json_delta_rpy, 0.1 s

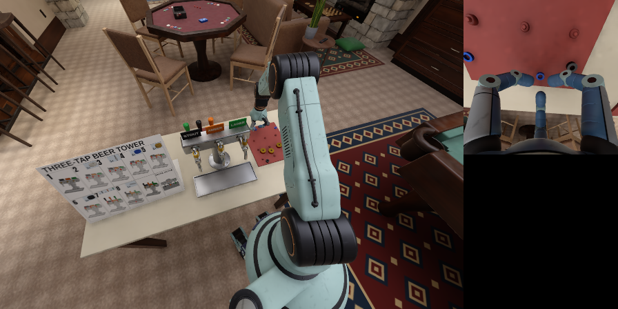R 513 -260 35, 0 0 -100, 58 82 0, 25, tips 0 -20 133, 18 10 133, -18 10 132. Base. Camera 33 177 741, 46 -26 -85, -49 -87 0

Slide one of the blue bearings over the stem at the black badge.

{"arm": {"position": {"x": -0.3, "y": 0.9, "z": -8.5}}}
